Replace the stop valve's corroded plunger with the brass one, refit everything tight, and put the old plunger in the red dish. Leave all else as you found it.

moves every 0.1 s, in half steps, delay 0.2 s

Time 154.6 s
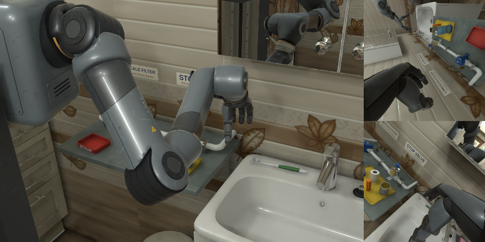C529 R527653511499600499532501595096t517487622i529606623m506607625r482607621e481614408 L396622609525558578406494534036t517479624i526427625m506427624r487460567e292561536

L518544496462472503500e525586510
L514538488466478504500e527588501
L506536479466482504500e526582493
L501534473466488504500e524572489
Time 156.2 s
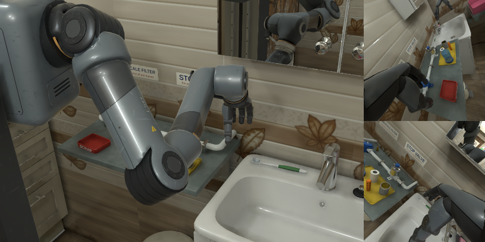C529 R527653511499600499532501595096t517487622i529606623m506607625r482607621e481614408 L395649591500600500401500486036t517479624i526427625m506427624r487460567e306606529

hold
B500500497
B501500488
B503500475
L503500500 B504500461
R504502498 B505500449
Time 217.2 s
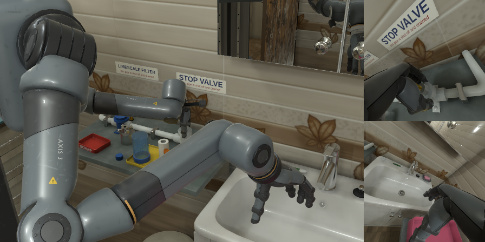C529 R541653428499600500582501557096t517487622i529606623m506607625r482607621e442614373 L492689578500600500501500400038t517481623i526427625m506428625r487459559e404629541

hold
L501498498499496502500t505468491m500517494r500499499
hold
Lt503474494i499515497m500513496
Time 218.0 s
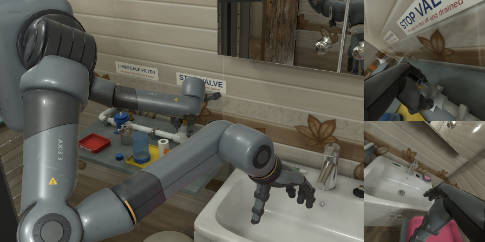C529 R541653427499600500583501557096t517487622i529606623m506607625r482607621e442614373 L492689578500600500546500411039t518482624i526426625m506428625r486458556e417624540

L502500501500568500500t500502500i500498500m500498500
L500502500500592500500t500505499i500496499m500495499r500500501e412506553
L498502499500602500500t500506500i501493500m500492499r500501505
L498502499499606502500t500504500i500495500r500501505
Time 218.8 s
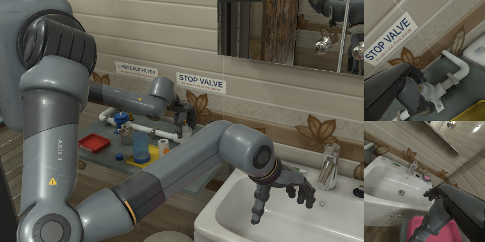C529 R541653427499600500583501557096t517487622i529606623m506607625r482607621e442614373 L493689578499600501441500419056t517489624i527418625m506417624r487460562e390622559

L500500503497590500500
L501498506497574500500
L502498504497568500500
L501496506500558500500
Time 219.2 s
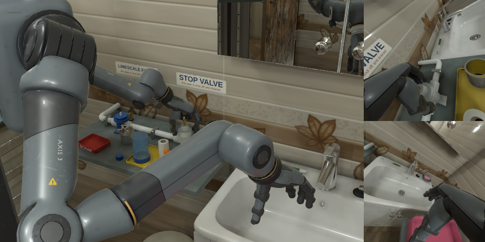C529 R541653427499600500583501556096t517487622i529606623m506607625r482607621e442614373 L493689577500600501401500483055t517489624i527418625m506418624r487460566e386607575

L500496510500544500500
L499498507499538502500e555444518
L501496506502538501500e533480503
L503498500500540500500e513518490
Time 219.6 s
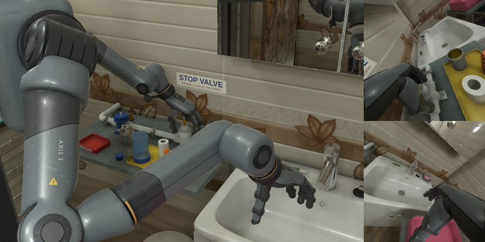C529 R541653427499600500583501556096t517487622i529606623m506607625r482607621e442614373 L493690577500600501404500528055t517489624i527418625m506418624r487460566e397590585

L500498500499554502500e515544478
L498500499500572503500
L500500500499574502500
L504498498499546502500
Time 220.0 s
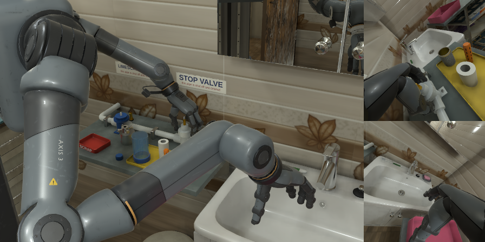C529 R541653427499600500583501557096t517487622i529606623m506607625r482607621e442614373 L493689578500600501418500558054t517489624i527418625m506418624r487460566e402591583

hold
hold
L497500500500500500500
L497500500
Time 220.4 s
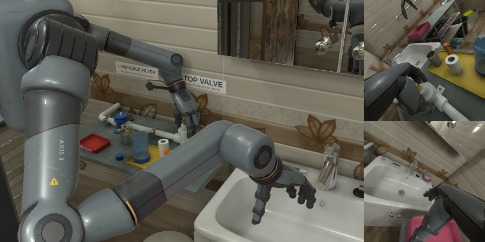C529 R542653427499600500583501556096t517487622i529606623m506607625r482607621e442614373 L493689578500600500443500582054t517489624i527418625m506418624r487460566e409595579

hold
Lt500497500i500503500m500503500
L500500500500498500500t500491500i499509500m500509500
Lt500498500i500501500m500501500
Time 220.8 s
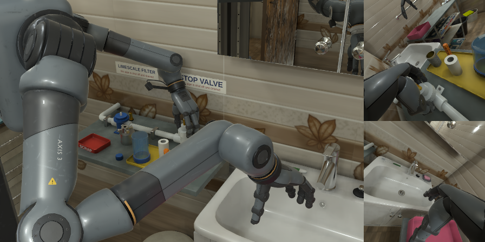C529 R541653427499600500583501557096t517487622i529606623m506607625r482607621e442614373 L493689578500600500443500583054t517489624i527418625m506418624r487460566e409595579

L499500502500498500500t501489499i500505499m500504499r500500499
L499500502500496500500t502478495i499510498m500509497r500500497
L500500500500496500500t503466490i499517496m500517495
L501500498500492500500i499517497m500515496r500500497
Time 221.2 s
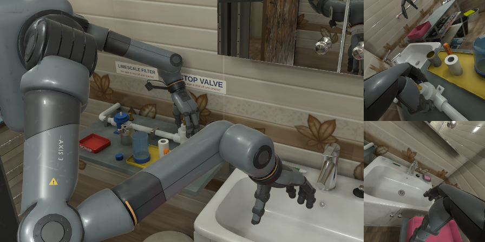C529 R541653427499600500583501557096t517487622i529606623m506607625r482607621e442614373 L493689578500600500443500582045t517483624i526422625m506422624r487460566e409595579

L501500498501472498500t503468490i499518496m500515496r500500497
L501500498501454498500
L500500500500448500500r500500497
L502500501500446500500i499516497r500500497
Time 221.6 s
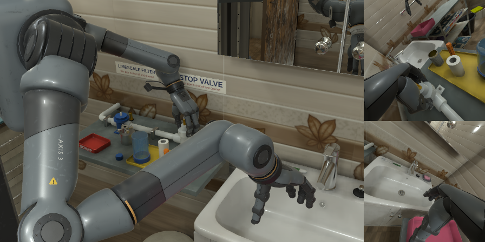C529 R541653427499600500582501557096t517487622i529606623m506607625r482607621e442614373 L493689578500600500434500575038t516480623i526425624m506426624r487460562e406595581

L500500503500446500500t505470491m500514496e467486512
L502500501501446498500t505472492i499514497m500513496r500499498e460508502
L501500498501446498500t504473493m500512497r500499498
L502500497498448499500t503474493i499513497m500511497e451560472
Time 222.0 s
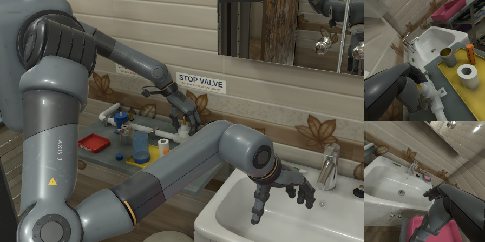C529 R541653427499600500583501557096t517487622i529606623m506607625r482607621e442614373 L492689578500600500410500543038t516479623i526425624m506426624r487460559e398592584

L502500497498448499500t503475493i499513498r500499499
L502502497500436500500i499512498e457590435
L502502497500416500500t504475494m500511497r500499499
L501500498501400498500t505475494m500510497
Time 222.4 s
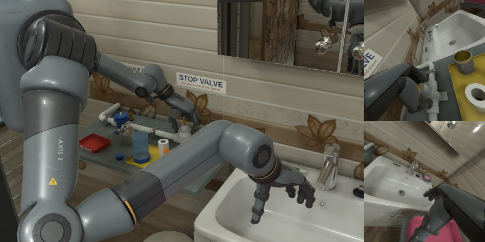C529 R541653428499600500582501557096t517487622i529606623m506607625r482607621e442614373 L493689578500600500400500504038t516480623i526425624m506426624r487459557e388602579

L501500498503394500500e516580403
L503502500502392501500
L502500501500394500500
L500500500500394500500e576528430
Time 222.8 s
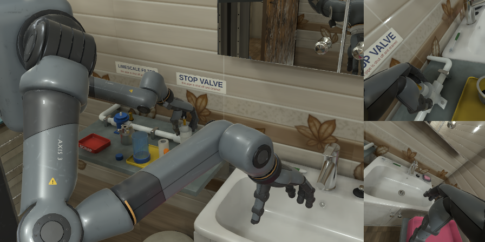C529 R541653427499600500582501557096t517487622i529606623m506607625r482607621e442614373 L493689578500600500421500439038t516480623i526425624m506426624r486458556e385622560

L502500501502394501500
L501502498502396501500t505474493m500511497e599492466
L500500500502394501500e605474481
L500500500500414503500
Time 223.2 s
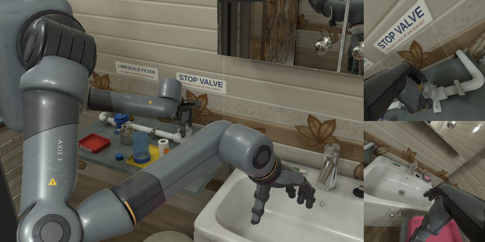C529 R541653427499600500583501556096t517487622i529606623m506607625r482607621e442614373 L493689578501600500489500401038t516481623i526426625m506426624r486458556e400629544

L500500500498456503500t505473493
L500500500499488502500
L497500500
L500500500
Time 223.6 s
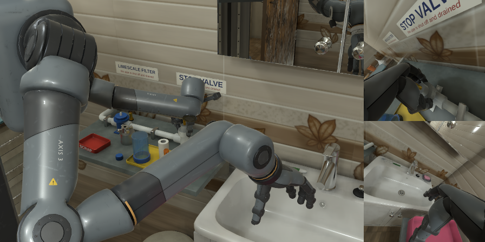C529 R541653427499600500583501556096t517487622i529606623m506607625r482607621e442614373 L493689578500600500545500411038t516480623i526425625m506426624r486458556e416624539

Lt502485497i499507499m500506498
L500500500499502502500t500499500i500501500m500501500
L500500500499512502500t499501500i500499500m500499500
L500500500499528502500t500501500i500499500m500498500
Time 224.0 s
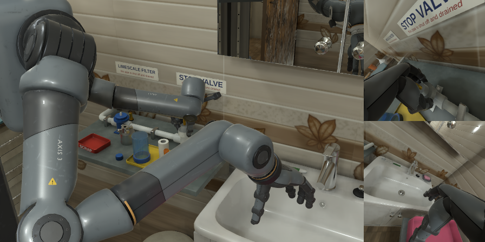C529 R541653427499600500583501556096t517487622i529606623m506607625r482607621e442614373 L493689578500600500546500411039t517480623i526425625m506426624r486458556e417624539

L500500503499552502500t500501500i500498500m500498500e447510532
L499502502499580502500t500502500i500497500m500498500
L496502499499600502500t500508500i501493500m500494500r500501503e405500562
L494502498499606502500i500496500m500495500r500501505
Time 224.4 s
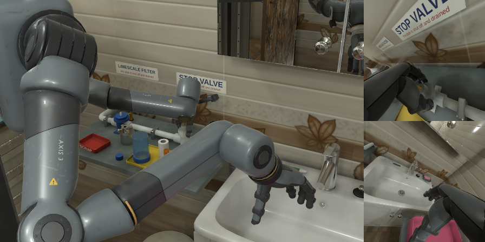C529 R541653427499600500582501557096t517487622i529606623m506607625r482607621e442614373 L493689578500600500525500403043t517483624i526424625m506423624r486458556e410626543

L496502499499606502500t500505500i500497500r500500507
L497502500499606502500t500501500r500501506e430458572
L498502499499606502500t500499500r500501505
L500502500497606500500r500501504e471428582
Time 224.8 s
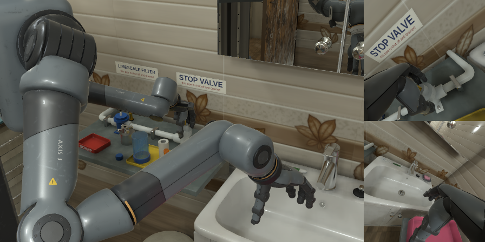C529 R541653427499600500582501557096t517487622i529606623m506607625r482607621e442614373 L493689578500600501450500414055t517490624i527418625m506418624r487459561e391624556

L499502502497600500500
L499498504498584499500
L500498503498572499500
L499498504499564502500
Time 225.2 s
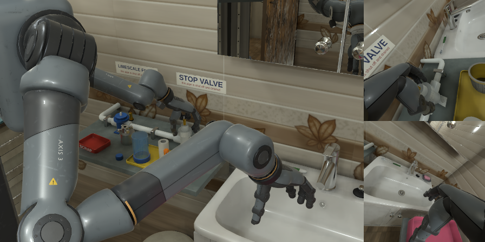C529 R541653427499600500582501557096t517487622i529606623m506607625r482607621e442614373 L493689577499600501403500475055t517489624i527418625m506418624r487459566e385609574

L499498507499550502500
L500498510500542500500
L499498507500540500500e550458511
L500496503500538503500
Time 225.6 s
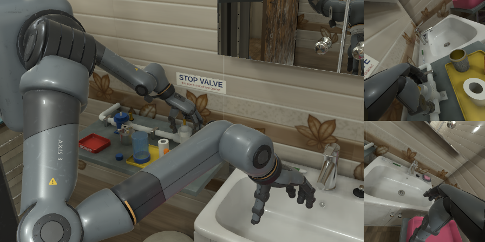C529 R541653427499600500583501556096t517487622i529606623m506607625r482607621e442614373 L493689577500600500403500524055t517489624i527418625m506418624r487459567e395591584

L502498497500544503500e510532485
L500500500500564503500e517554472
L497500500499580502500
L501498498497560500500
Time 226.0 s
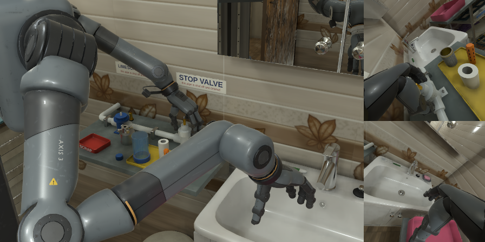C529 R541653427499600500583501556096t517487622i529606623m506607625r482607621e442614373 L493689578500600501418499558055t517489624i527418625m506418624r487459567e403592583

L504498498500526500500
hold
hold
hold
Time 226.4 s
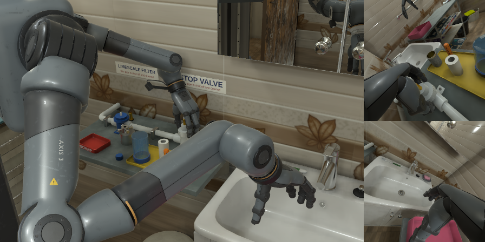C529 R541653427499600500583501556096t517487622i529606623m506607625r482607621e442614373 L493689578501600500443501582055t517489624i527418625m506418624r487459567e409595579

hold
Lt500496500i500504500m500504500
L500500503500498500500t500490500i499509500m500509500
L499500502t500497500i500502500m500501500
